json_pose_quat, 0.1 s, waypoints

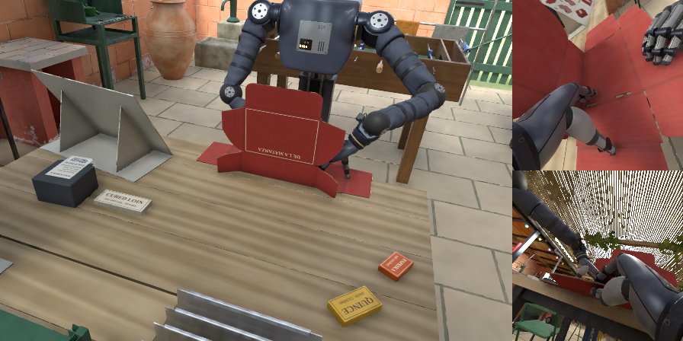R 395 110 793, 72 67 -16, 19 2 98, 0, tips 14 38 124, 18 50 124, 4 51 126, -13 52 121, -29 50 109. L 540 184 796, 1 -1 -100, -33 94 -2, 96, tips 15 12 123, 21 -106 124, 4 -106 125, -12 -107 121, -28 -104 102. Base. Camera 1594 269 1422, -81 -26 -52, -33 94 5
{"right": {"position": [0.395, 0.110, 0.793], "rotation": [0.225, 0.343, 0.679, 0.609], "gripper": 0.000, "thumb": [0.014, 0.038, 0.124], "index": [0.018, 0.050, 0.124], "middle": [0.004, 0.051, 0.126], "ring": [-0.013, 0.052, 0.121], "little": [-0.029, 0.050, 0.109]}, "left": {"position": [0.540, 0.184, 0.796], "rotation": [0.005, -0.166, 0.986, -0.008], "gripper": 0.096, "thumb": [0.015, 0.012, 0.123], "index": [0.021, -0.106, 0.124], "middle": [0.004, -0.106, 0.125], "ring": [-0.012, -0.107, 0.121], "little": [-0.028, -0.104, 0.102]}, "base": [0.000, 0.000, 0.000]}

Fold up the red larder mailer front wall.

{"right": {"position": [0.400, 0.110, 0.806], "rotation": [0.143, 0.414, 0.699, 0.565], "thumb": [0.017, 0.066, 0.112], "index": [0.020, 0.038, 0.119], "middle": [0.005, 0.044, 0.122], "ring": [-0.013, 0.051, 0.121], "little": [-0.027, 0.046, 0.107]}, "left": {"position": [0.540, 0.185, 0.791], "rotation": [0.000, -0.166, 0.986, 0.001], "index": [0.021, -0.105, 0.125], "middle": [0.003, -0.107, 0.126], "ring": [-0.012, -0.106, 0.122], "little": [-0.028, -0.105, 0.102]}, "base": [0.000, 0.000, 0.001]}
